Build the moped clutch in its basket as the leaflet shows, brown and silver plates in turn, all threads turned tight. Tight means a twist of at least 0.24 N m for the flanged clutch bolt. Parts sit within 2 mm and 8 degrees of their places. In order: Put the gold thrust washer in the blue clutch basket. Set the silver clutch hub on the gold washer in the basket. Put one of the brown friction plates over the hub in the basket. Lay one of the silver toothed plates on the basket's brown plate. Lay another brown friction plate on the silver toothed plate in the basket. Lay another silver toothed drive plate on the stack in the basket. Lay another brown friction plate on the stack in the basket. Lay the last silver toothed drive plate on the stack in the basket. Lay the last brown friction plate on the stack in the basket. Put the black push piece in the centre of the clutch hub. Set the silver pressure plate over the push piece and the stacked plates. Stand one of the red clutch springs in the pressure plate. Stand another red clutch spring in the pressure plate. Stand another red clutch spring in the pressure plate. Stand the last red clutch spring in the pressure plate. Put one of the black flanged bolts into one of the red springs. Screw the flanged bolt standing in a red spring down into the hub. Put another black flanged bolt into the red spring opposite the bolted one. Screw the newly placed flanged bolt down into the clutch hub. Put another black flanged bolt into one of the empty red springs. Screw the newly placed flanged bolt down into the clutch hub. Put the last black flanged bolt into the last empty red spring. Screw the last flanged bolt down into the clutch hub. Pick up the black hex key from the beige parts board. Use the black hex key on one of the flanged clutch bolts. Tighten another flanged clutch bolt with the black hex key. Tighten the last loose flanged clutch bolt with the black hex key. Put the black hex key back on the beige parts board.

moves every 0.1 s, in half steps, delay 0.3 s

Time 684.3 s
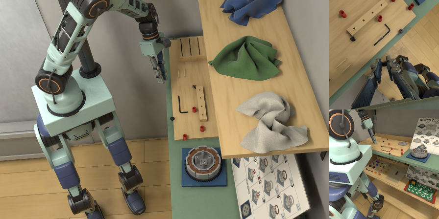C551 R474782519513595470447481417015e429657485

R529492388495550489500
R522496385493550488500
R514500383493550488500
R505502384494550490500
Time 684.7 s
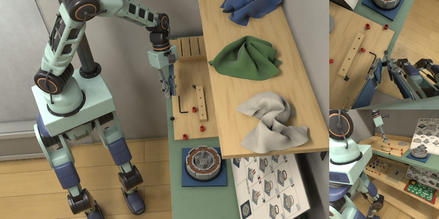C551 R481779495507593464419484444015e425655479

R495502383492550491500
R485504386490552492500
R473506389489552493500
R462506391487550491500
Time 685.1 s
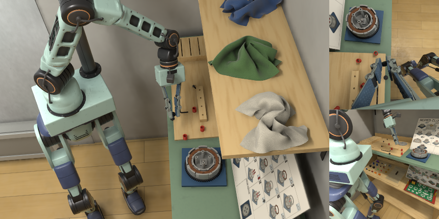C551 R483779469499591458403489479015e424655473

R452506398486548492500
R445504409487544494500
R453504433488534496500
R464502454491524496500
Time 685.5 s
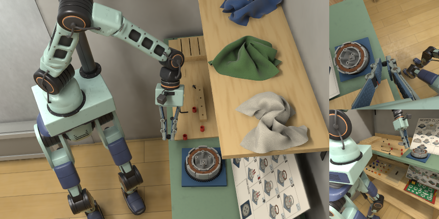C551 R475780445487588454402495518015e424656469

R482500478494512499500
R494500494
hold
hold
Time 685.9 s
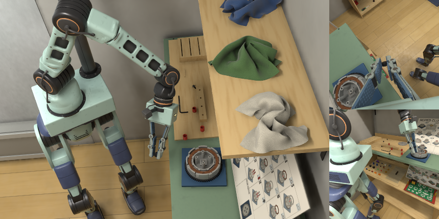C551 R466781432479585451409500541015e423656467

B500500502
B500500508
B500500516
B500500525
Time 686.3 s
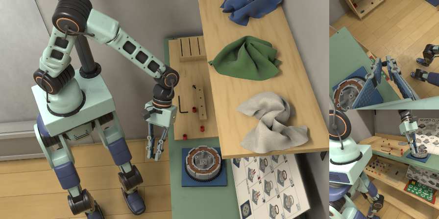C551 R466781432478584451409500541015e423656467

B500500533
B500500541
B500500548
B500500554
